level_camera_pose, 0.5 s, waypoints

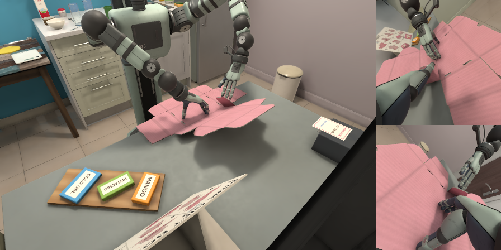R 13 547 711, 7 99 -9, 92 -3 39, 81, tips 12 -10 103, 18 90 104, 3 88 105, -11 90 102. L 181 501 831, 8 99 13, 50 -15 85, 23, tips 47 -87 62, 22 -119 84, 3 -127 89, -15 -119 85. Base. Camera 1379, -2 65 76, 100 3 0
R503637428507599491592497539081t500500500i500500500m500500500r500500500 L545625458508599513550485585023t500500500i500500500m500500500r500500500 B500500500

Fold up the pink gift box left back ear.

R502641427503600492592500539070t501510502m497500502 L538628450514595528542469586023t499500500i501498496m502497495r500499498
